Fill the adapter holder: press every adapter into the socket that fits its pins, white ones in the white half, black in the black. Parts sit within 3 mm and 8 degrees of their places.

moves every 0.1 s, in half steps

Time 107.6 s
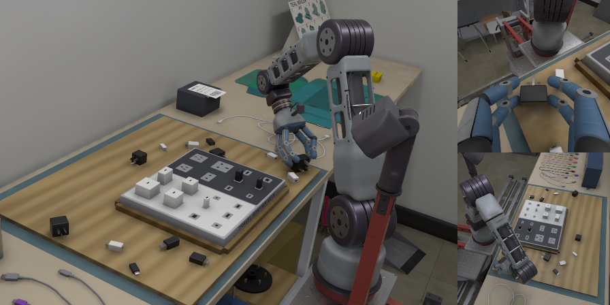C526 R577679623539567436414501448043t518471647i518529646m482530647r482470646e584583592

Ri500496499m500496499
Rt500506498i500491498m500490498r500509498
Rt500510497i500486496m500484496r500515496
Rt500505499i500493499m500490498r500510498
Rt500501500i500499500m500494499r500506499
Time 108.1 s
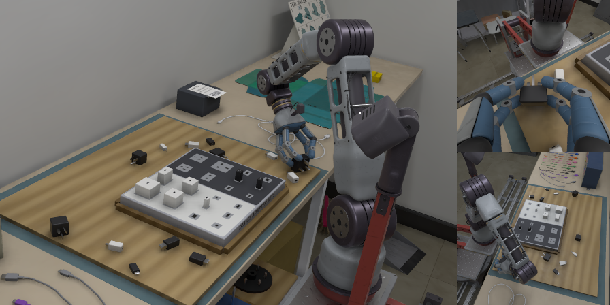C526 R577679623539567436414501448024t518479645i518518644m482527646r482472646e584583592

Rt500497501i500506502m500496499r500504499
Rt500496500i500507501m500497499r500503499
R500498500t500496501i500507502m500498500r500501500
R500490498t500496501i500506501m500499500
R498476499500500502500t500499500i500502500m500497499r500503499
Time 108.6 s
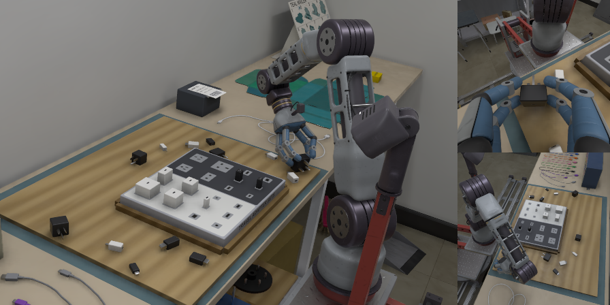C526 R577678623539566436414501448035t518474646i518525646m482529647r482471647e584583591

R490456494507498504500t500499501i500502501m500498500r500503500
R478442487515494509500
R458440471528488520500i500501501m500498500r500503500
R439448461540482529500m500497500r500504500
R427462454548478536500m500496500
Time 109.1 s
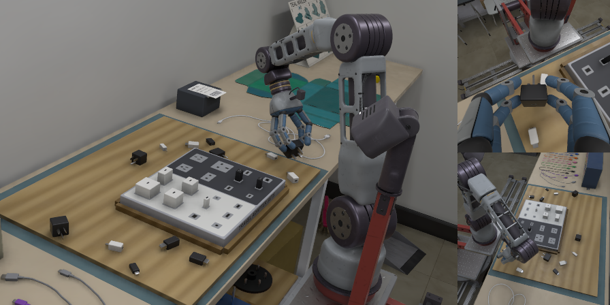C526 R569665618533583455419500441038t518473647i518527647m482529647r482471647e589574571

R421480454549478539500r500504500
R418490452550478545500m500495499r500504499
R419498454549478548500r500505499
R419504454545476551500
R419508456543476551500m500495499
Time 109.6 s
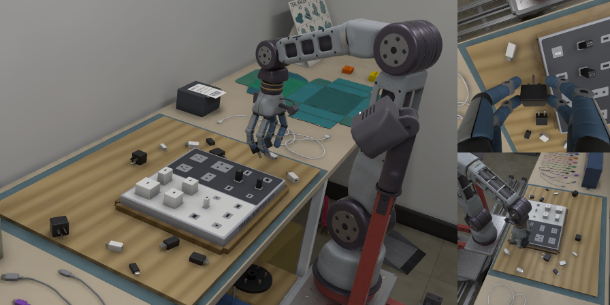C526 R546663607500600501434501425038t518473647i518527647m482528647r482472647e607570541

R422512459540478552500r500506499
R425516465535480551500m500494498
R438516472529482544500
R449514477521486534500r500506498
R465512484514490523500m500494498
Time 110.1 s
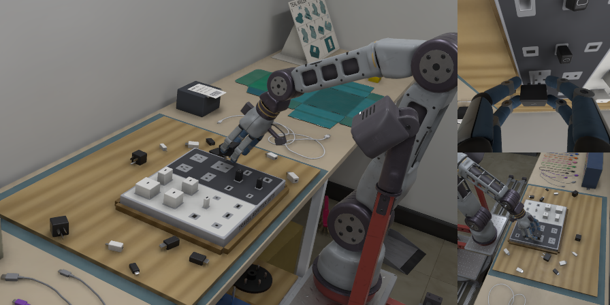C526 R527666599458587526448500415038t518473647i518527647m482528647r482472647e621572531

R477510491508494517500m500493498r500507498
R488506495504496509500
R496504499
R500502500500500502500
R500502500m500492499r500508499
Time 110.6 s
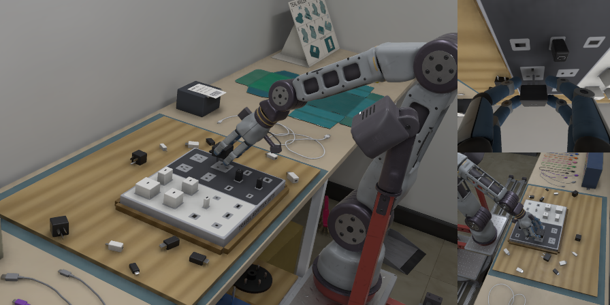C526 R523668597451582528451500413038t518473647i518527647m482528646r482472647e622572531

Rr500508499
Rr500508498
hold
Rr500509498
Rm500491498
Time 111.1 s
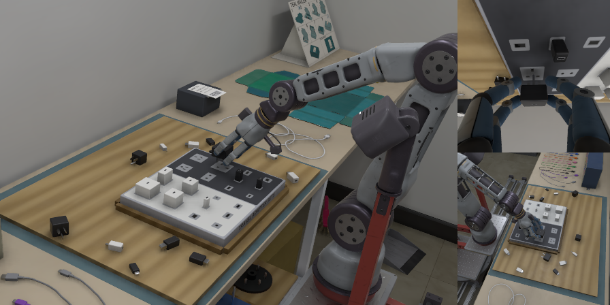C526 R523668597450582528451500413038t518473647i518527647m482528647r482472647e622572531

Rr500509498
Rm500490498
R502508501
R504516501
R502518501502498500500
R502516501r500510498
R502512500m500489498
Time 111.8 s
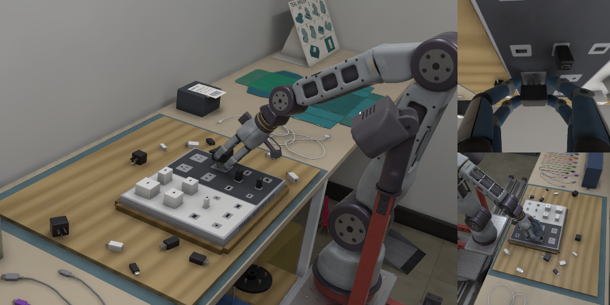C526 R524671598450582528451501413038t518473647i518527647m482528647r482472647e621572532

R500504500500500498500
R498500500493500489500m500489497
R498498500489500480500r500510497
R500496500485500473500m500489497
R500496500485502471500m500489497r500511497
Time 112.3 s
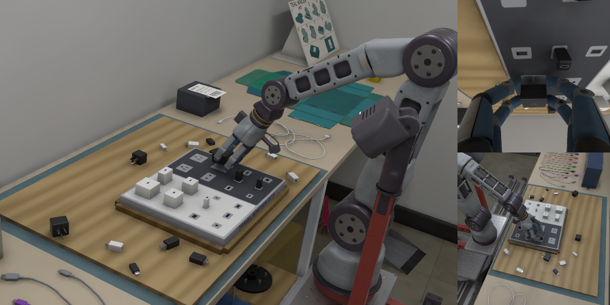C526 R524672597461590522452501413038t518473647i518527647m482528647r482472647e616571535

R500496502482502469500
R499496502482500467500m500488497
R498498500481500465500
R496498501482500467500
R498498500488500478500
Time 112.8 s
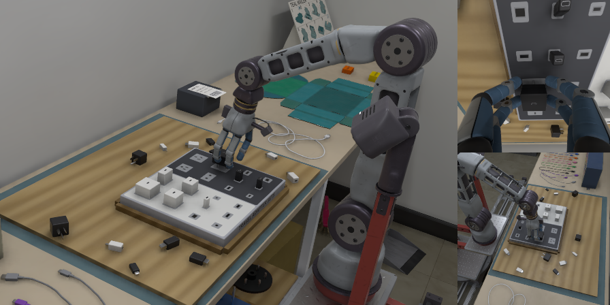C526 R524671597490599507451501413038t518473647i518527647m482528647r482472647e603570545

R500500500r500512498
hold
Rr500512497
Rm500487497
hold
Rr500512497
hold
R502502500t500503500i500498500m500493499r500507499
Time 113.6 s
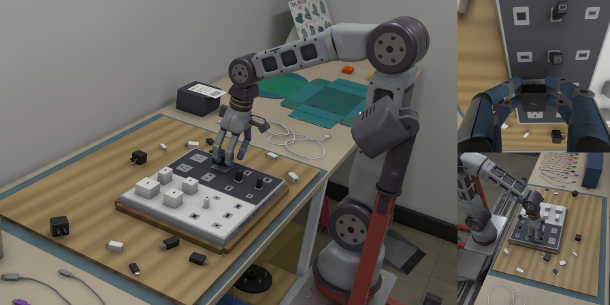C526 R524670597493600505451501413038t518473647i518527647m482528647r482472647e601570546

R502508500t500504499i500495499
R502514500t500508498i500489497m500488497r500512497
R500516500t500510496i500486495m500484495r500516495
R500516500t500499501i500502501m500496500r500504500
R502518500m500495500r500504500
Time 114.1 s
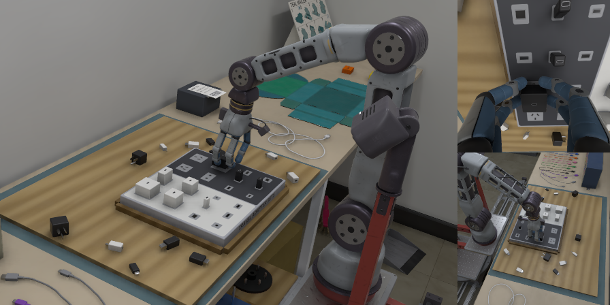C526 R524673597493600505451501413018t518482644i518516644m482528646r482473646e600570547

R502520500i500509503
R500518500t500497500m500494500r500506500
R500516500m500493500
R500514500m500492500r500507500
R500512500t500497500i500503500m500494500r500505500
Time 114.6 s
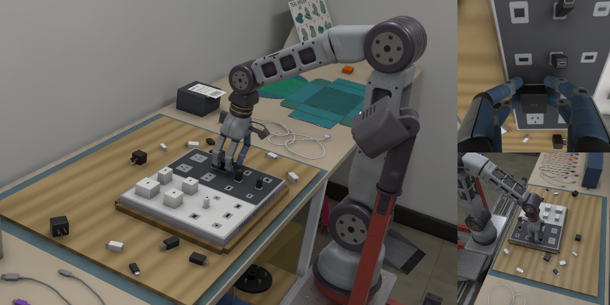C526 R525675597492600506451501413033t518475646i518524647m482528647r482472647e599570547

R500506500t500494500i500506500m500498500r500501500
R500502500t500491500i500509500m500502500r500496500
Ri500508500m500504500r500495500
Rm500505500r500494499
Rr500496500
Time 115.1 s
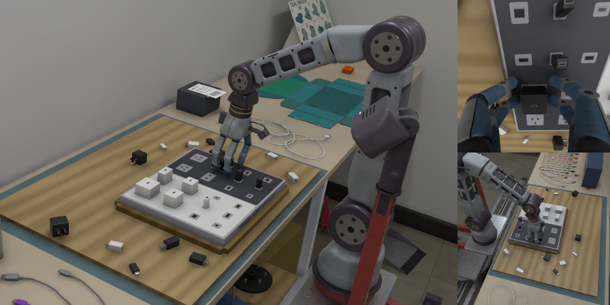C526 R525675597493600505451501413052t518466646i518534647m482532647r482467647e599570547

Rm500503500
hold
hold
R500488500
R500476502498500500500
R498462515495504497500
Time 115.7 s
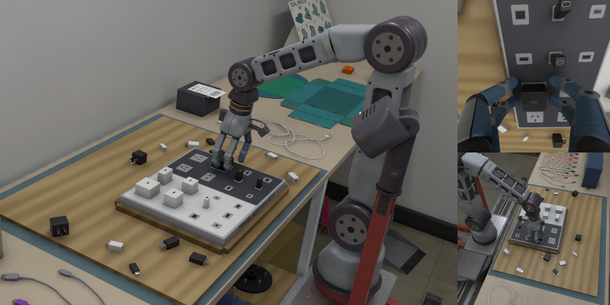C526 R525672597493600505451501413052t518466646i518534647m482534647r482466647e600570547

R492456535488508493500i500499500m500499500r500501500
R486468567478514485500t500501500
R480488594470520480500
R476508603466524479500
R479518598467522481500
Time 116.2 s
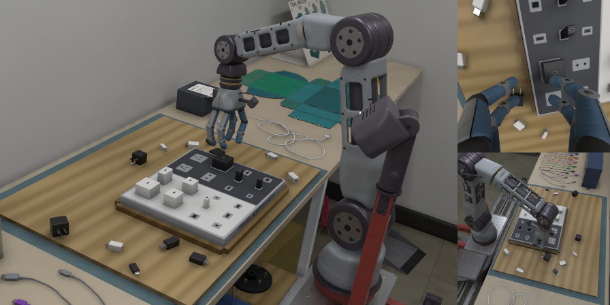C526 R521666615506598483438490422051t518467646i518534647m482533647r482466647e583574564

R485528580474518486500
R490530558481514490500
R494526534488510495500
R496524517493506498500
R498514507
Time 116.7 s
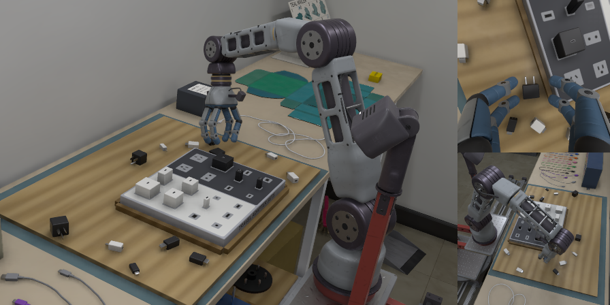C526 R518673628511593466428483432051t518467646i518533647m482533647r482466647e570583583

hold
hold
hold
hold
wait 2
R502516500t500503500i500497500m500497500r500504500
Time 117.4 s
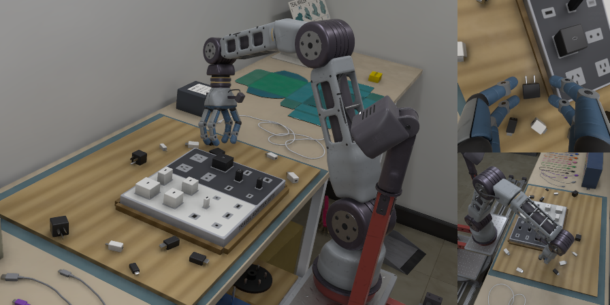C526 R518674629510594466428484432051t518467646i518533647m482533647r482466647e570583583

R504532499t500504500i500493499m500493499r500507499
R502540500500502500500t500501500i500499500m500499500r500501500
R500538500t500502499i500496499m500496499r500504499
R500526500t501500500i500501500m500501500r500499500
R500512500t500501500
